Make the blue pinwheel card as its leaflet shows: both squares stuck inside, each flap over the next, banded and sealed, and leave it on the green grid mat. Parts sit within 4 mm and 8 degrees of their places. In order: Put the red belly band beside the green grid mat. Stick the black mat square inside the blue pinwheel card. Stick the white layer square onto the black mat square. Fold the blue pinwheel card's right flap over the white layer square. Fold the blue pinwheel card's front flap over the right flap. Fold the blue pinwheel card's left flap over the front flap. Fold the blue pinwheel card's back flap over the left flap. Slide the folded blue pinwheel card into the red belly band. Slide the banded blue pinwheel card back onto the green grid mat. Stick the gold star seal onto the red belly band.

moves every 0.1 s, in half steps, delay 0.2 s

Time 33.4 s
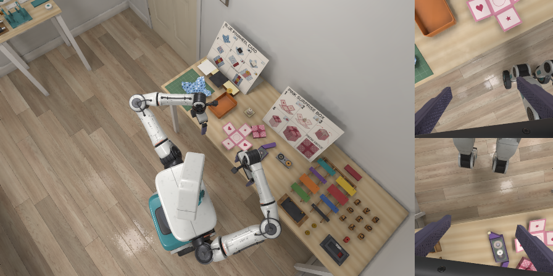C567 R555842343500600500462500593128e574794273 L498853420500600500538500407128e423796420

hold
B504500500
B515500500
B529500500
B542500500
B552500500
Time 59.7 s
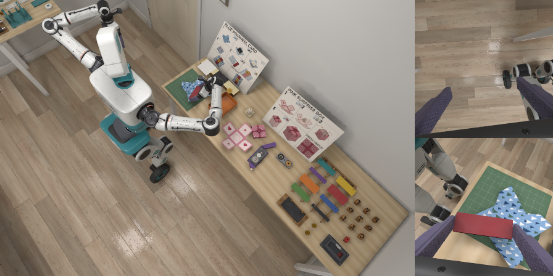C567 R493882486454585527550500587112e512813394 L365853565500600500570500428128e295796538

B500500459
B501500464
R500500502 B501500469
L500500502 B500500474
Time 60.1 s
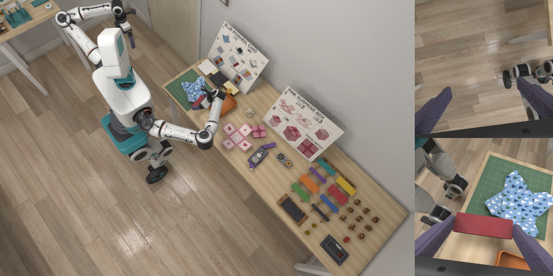C567 R498882470458585533562500578112e504813377 L383853567500600500558500419128e310796551

B500500480
L498500500 B500500486
R500500502 L498500500 B500500491
hold
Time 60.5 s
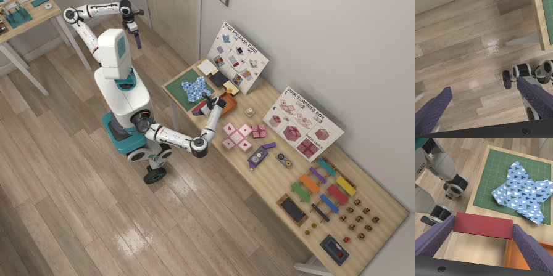C567 R499882461461585536568500573112e498813368 L393853567500600500551500414128e319796557

hold
hold
hold
R500508500
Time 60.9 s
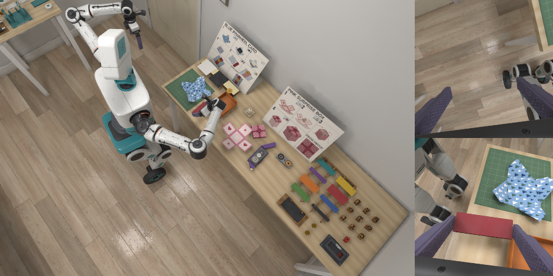C567 R500882459462585537570500572112e497813366 L395853567500600500550500413128e321796558

R496544502500504500500
R494582502500506500500
R496594500500506500500
R498586500
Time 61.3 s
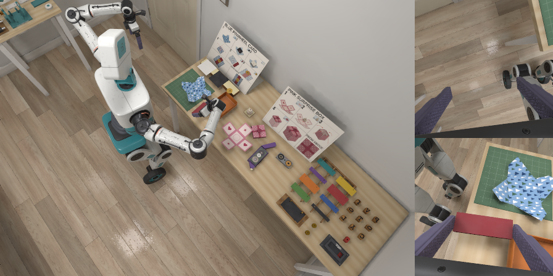C567 R499886460462585537570500571112e497814366 L394853567500600500550500413128e321796558

R500564500e507518512
R500540500
R500520500
hold
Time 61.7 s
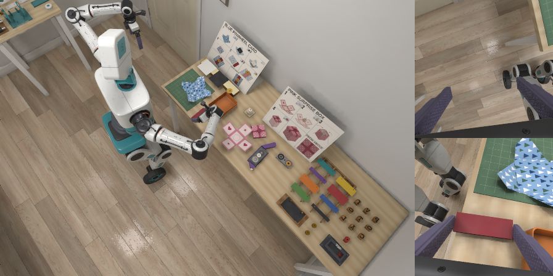C567 R499905460463585538572501569112e499821368 L395853567500600500550500413128e321796558

hold
R500500500500500500516
hold
hold
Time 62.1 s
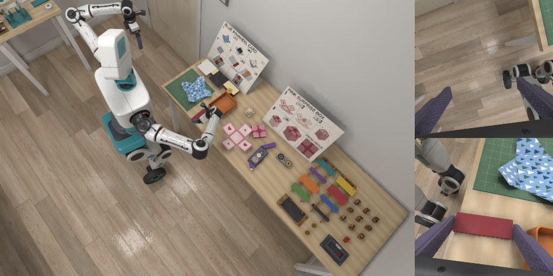C567 R499907460463585538572500569112e499822369 L395853567500600500550500413128e321796558

hold
R500492500
R500454500
R500420500
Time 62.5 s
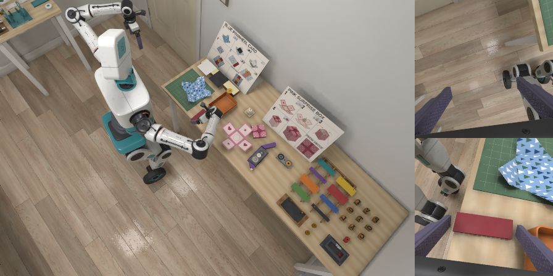C567 R499907460463585538572500569128e499822369 L395853567500600500550500413128e321796558

R498440498
R498480500
hold
hold
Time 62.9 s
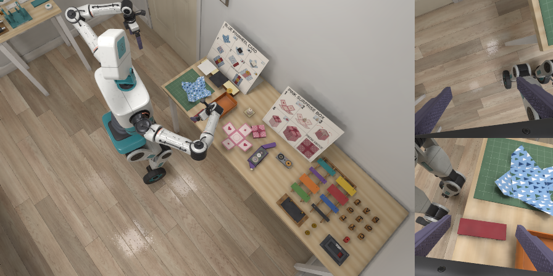C567 R498895459464585538572500569128e497818366 L394853567500600500550500413128e321796558

R506494528503504486460 L528516504491508489460
R512486557506510472460e505472518 L558530508483518481460
R514484569508510468460e506466526 L565538510481520479460
R516484567508510468500 L568536508481520477460
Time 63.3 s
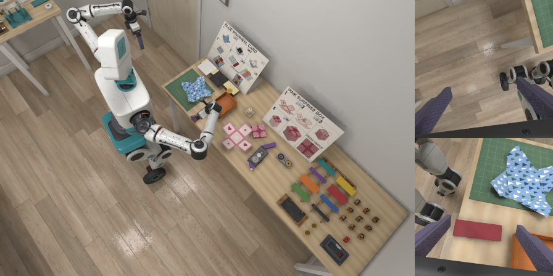C567 R500894464471587540574493567128e498817367 L399855568505600495546493411126e321798559

R516486565510510469460 L570534502481522477460
R514490565510510469460 L570534500483522477460
R512496561508508470464 L570532498485522479460e555624544
R510498557508508472500 L569530492487522481465e570640534
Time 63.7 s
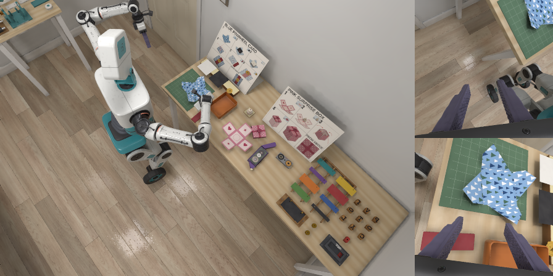C567 R503891479496588547574471560071e499809374 L414863569520596478527473408044e328812569

R512500557508508472500 L575532487491524483500e579616521
R514502559508510470500 L583534479493528484500e589590514
R514504563508510468500 L590534472493532484500
R516502565510510469500 L590536470495532484500
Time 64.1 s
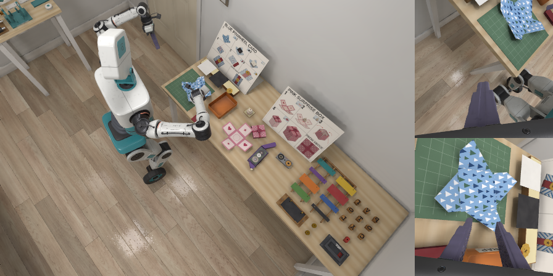C567 R505891492518584552569452554046e501804387 L430870567528590465505462408000e342839576

R516500565510510469500 L588532465499532484500
R514500565510510467500 L587530459501532486500
R516500565510510467500 L585528455505532488500
R516500565510510469500e488530587 L581524451509532489500
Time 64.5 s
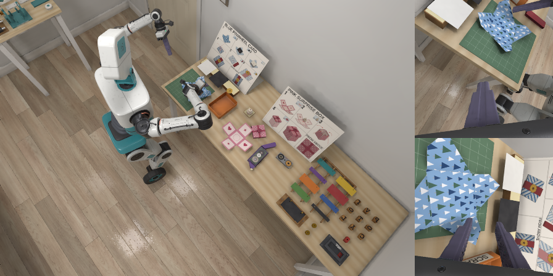C567 R508891507541573555559433546046e503808404 L450878560527585455477460411000e364853576

R518504563508510470500 L577520449511532489500
R524512562506508474500 L573520449513532491500
R533520552505504482500 L576518447513532491500
R536526538502502492500 L576518447513532491500
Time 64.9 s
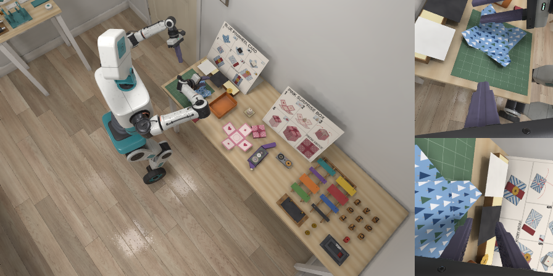C567 R512892522560558555544418537046e501816423 L469883549521586454452468418000e384857572

R536528530 L576518447513532491500
R536528526 L574518447513532491500
R527520518 L555514461510522493500
R512510507 L523506485
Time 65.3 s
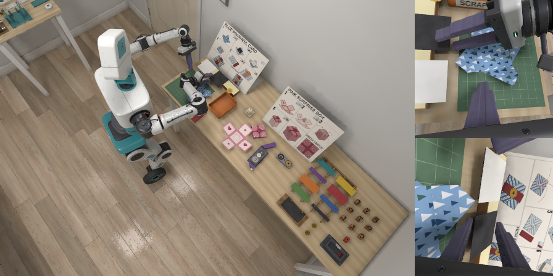C567 R519898531564553555540415535046e498823432 L486887537515589457430479431000e404856565

hold
R498500500 L500500502500500498500
hold
R500500500500500500460 L500500500
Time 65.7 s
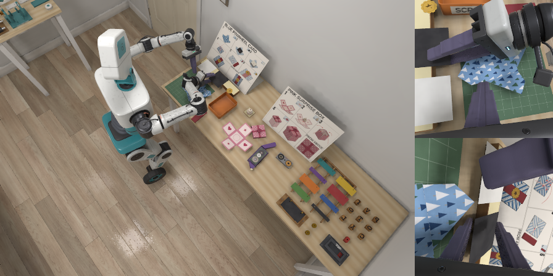C567 R522900532564553555540415535046e497825433 L490889533514590460425483436000e411855561

R500500500500500498460
R500500500500500500460
hold
R500498500500500500475
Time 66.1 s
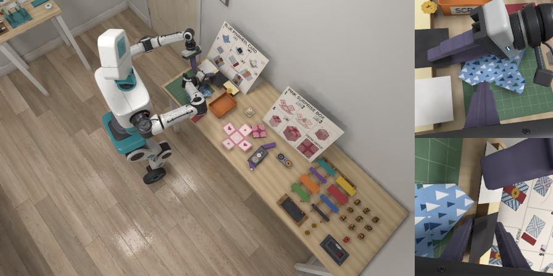C567 R522900532564553555540415535035e497826433 L491889533514590460425483436000e411855561

hold
R500500500
R502498500508500504500
R502494500517502513500
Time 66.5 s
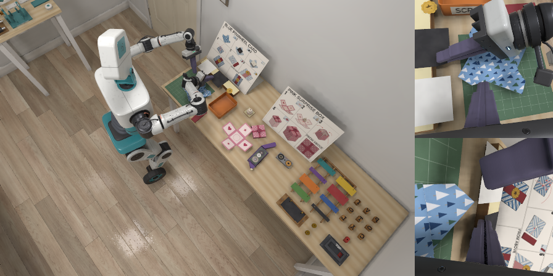C567 R522900532564553555540415535000e497825433 L491889533514590460425483436000e411855561

R502492500517502515500
R502490500509500509500e507494484
R502486500
R502480500502502498500
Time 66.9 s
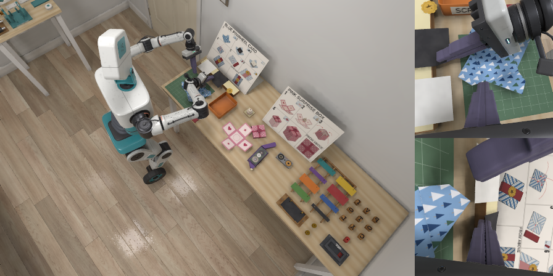C567 R522899532559553560548416526000e500827428 L491889533514590460425483436000e411855561

R500468498496502494500
R496460496487500489500
R477452489485498489500
R451456475487494491500
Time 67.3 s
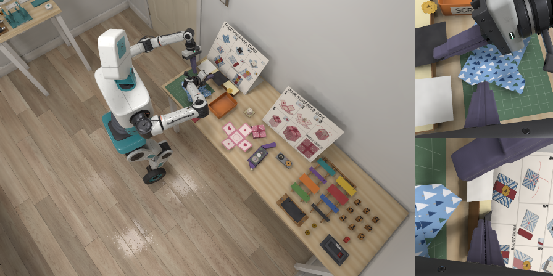C567 R522893532561553559546416528000e500824428 L491889533514590460425483436000e411855561

R434470464488492495500e496458494
R424488459492490501500e499464488
R418496459494486506500
R416498459494486506500
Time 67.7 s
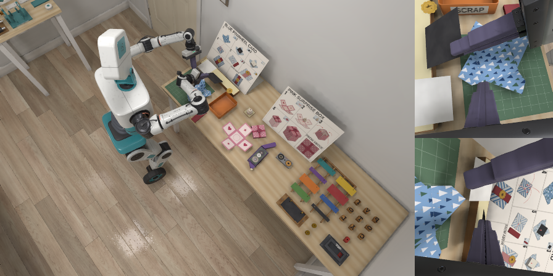C567 R510885526561555557539416538000e499814428 L491889533514590460425483436000e411855561

R417502457496488506500
R418506459496488506500 L500500500
R436522468496490504500e500504504 L513502477506494506500
R463546482498494504500e499522514 L534506440513486515500
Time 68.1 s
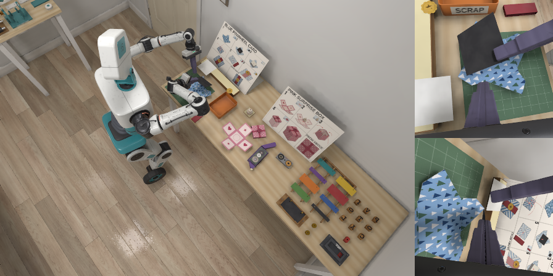C567 R492885516552559561538419545000e499810424 L491889533514590459425483436000e411855561

R483546491 L547508417521482519500
L550508413523480521500
R498504500498500500500 L534504436515486515500
L514500475508494504500
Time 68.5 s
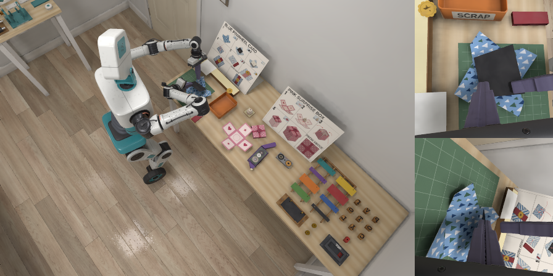C567 R484892512549561562538421548000e499813426 L498890520507595471435482426000e421851553

L502500498
hold
hold
R500506500500498502500
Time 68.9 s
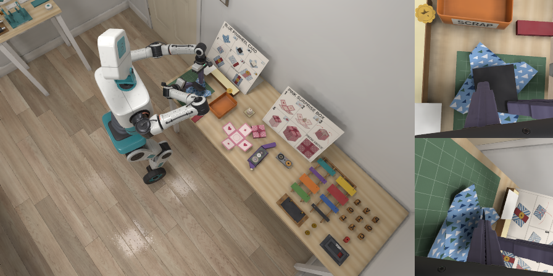C567 R484892512549562562538421549000e499814427 L501890514504597477439483422000e429848545

R500514502
R498524498494498506500
R493532490485500513500
R491536487479500517500 L494518496502500502500
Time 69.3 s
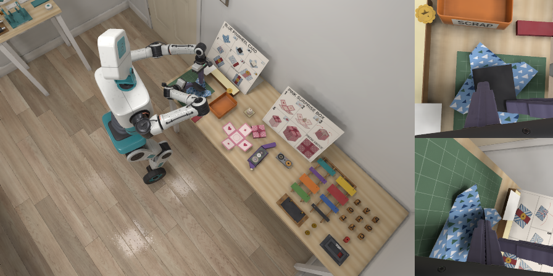C567 R484895512547563562539422550000e500815426 L502890514504597476439483423000e429848545

R493536492479500517500 L483546491506500504500
R494532496483500515500 L475562488508500504500
R496526498487500511500 L475564488508500504500
R498516500 L481554489506502502500
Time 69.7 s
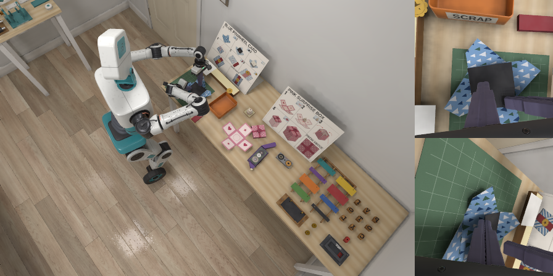C567 R483903510539576551547435560000e499814426 L499897513502598479439484422000e428851545

R500506500498500502500 L491538491
L496522498
hold
hold
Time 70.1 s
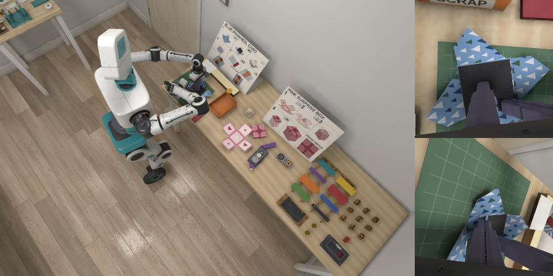C567 R482905510537580548549440563000e499814427 L496908511500598483439486422000e426857544

hold
R500500500500500500514
R500500500500500500513
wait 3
R493484490
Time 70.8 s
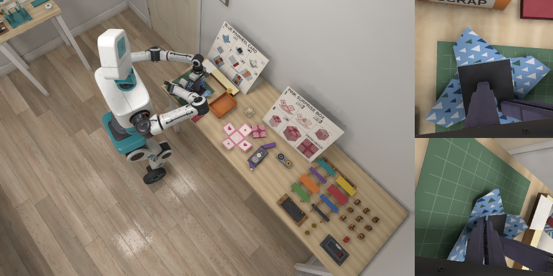C567 R482905510537580548549440563014e499815427 L496908511500598482439486422000e425857544

R483460477e499464486
R481460477
R493484490
R500498498
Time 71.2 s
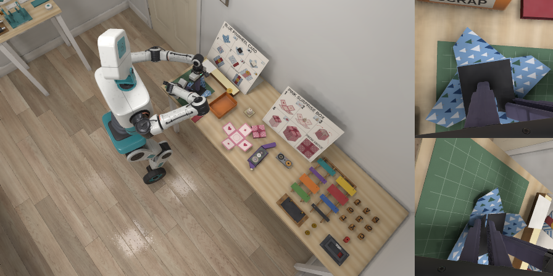C567 R480901508536580548549440563013e499811426 L496908511500598482439486422000e425857544

hold
R500500500500500500532
L496478508
L491442519498500498500
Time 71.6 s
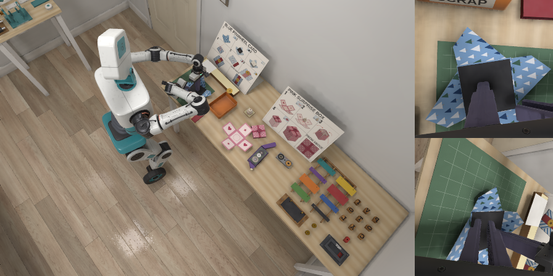C567 R479899506537580548549440563013e499809425 L496908511500598483439486422000e425857544

L479432541492504494500e477474549
L466456568489508491500e449476575
R503482518 L459476584487510491500e429490576
R509454545502502498500 L457480585485510489500e428498564
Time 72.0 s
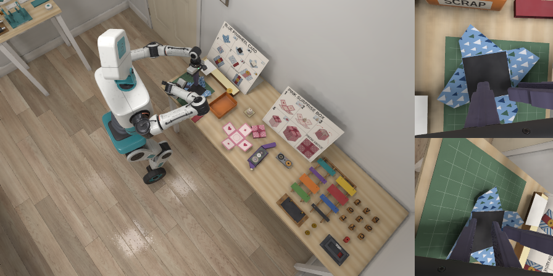C567 R480899506537580548549440563041e499809425 L492897517503598479437486424000e423854550

R518452569506506492500 L457480585485508489500e426502553
R523474586513510487500 L456480587485508489500
R524492592517512483500 L456482587485510489500
R526498592519514479500 L457480585485510489500
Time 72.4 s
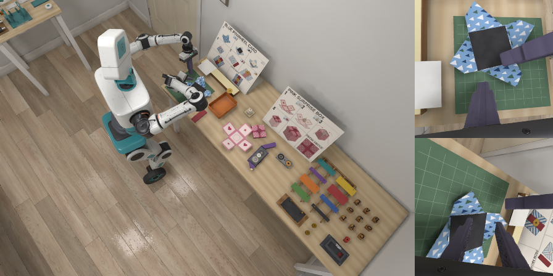C567 R482891518541576550549436559045e496806429 L482892537510594468431484430000e407853565

R526502592521516479500 L468486562490506493500
R526504590521514479500 L486494527496502498500
R531508578517510483500e458536557
R532514564513508489500
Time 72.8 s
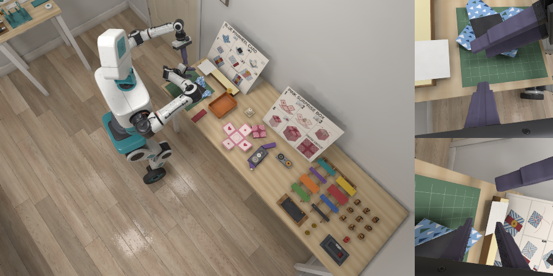C567 R488891539557562554544422543045e489813445 L474889552515590459425483436000e394852572

R533522550
R534526538502500496500
R534528530502500498500
R532528526
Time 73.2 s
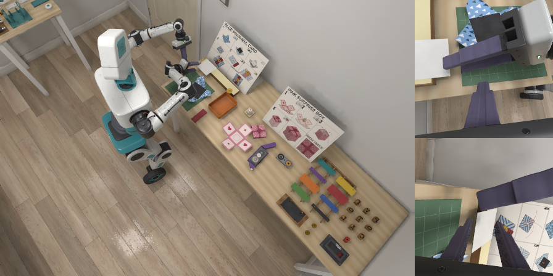C567 R495895552564554555541416535045e481821455 L474889552515590459425483436000e394852572

R525520520
hold
hold
hold
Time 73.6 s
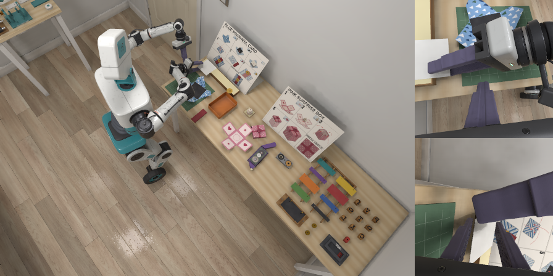C567 R501900557564553555540415535045e479827457 L474889552514590459426483436000e394852572

R502500500500500500460
R502500500500500500460
R500502500500500500460
R500502500500500500461
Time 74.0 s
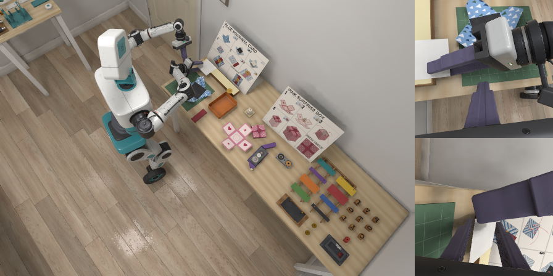C567 R501899557564553555540415535045e479828457 L474889552514590459425483436000e394852572

R502500500
hold
hold
hold
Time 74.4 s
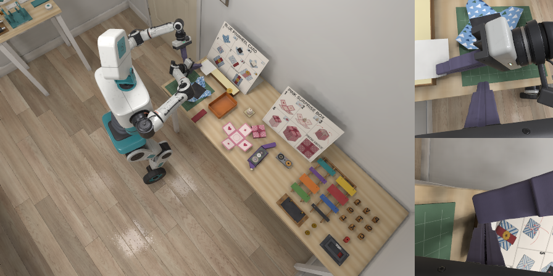C567 R501900557564553555540415535000e479828457 L474889552514590459426482436000e394852572

hold
R500498500506500504500
R500494498517500513500
R500492498517500515500
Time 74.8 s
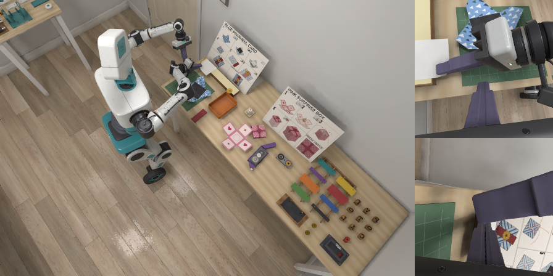C567 R501900557564553556541415534000e479828457 L474889552514590459425482436000e394852572

R500490500509500509500
R500486500
R500480500
R496460498496502494500
